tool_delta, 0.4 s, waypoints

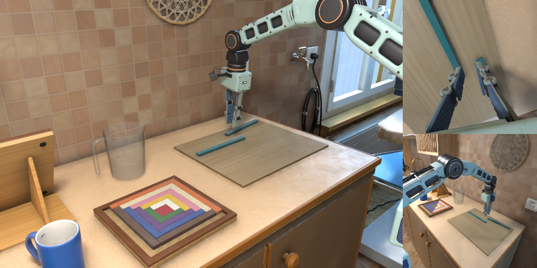R 104 431 1150, -5 100 7, -53 -9 84, 26. Base. Camera 513, -1 39 92, 100 1 0

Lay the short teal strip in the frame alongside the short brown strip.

R425542522498500476500
